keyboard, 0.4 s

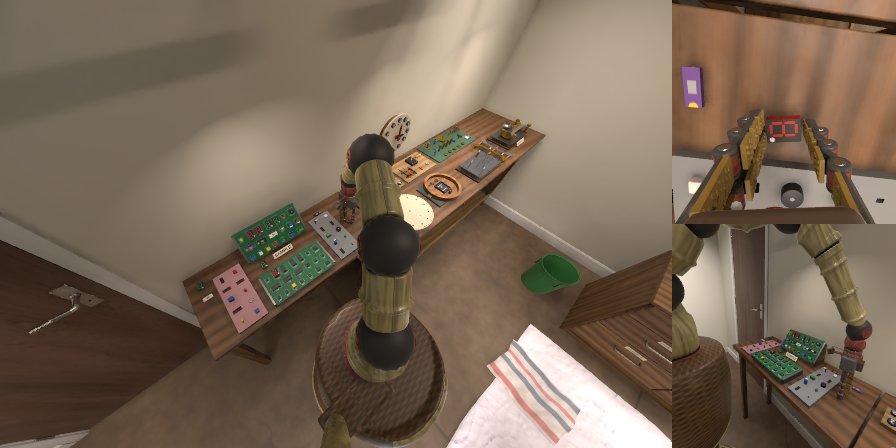R 62 930 715, 0 100 0, 75 0 -67, 41. Base. Camera 959, 0 81 59, 100 0 0

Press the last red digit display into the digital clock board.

> x14
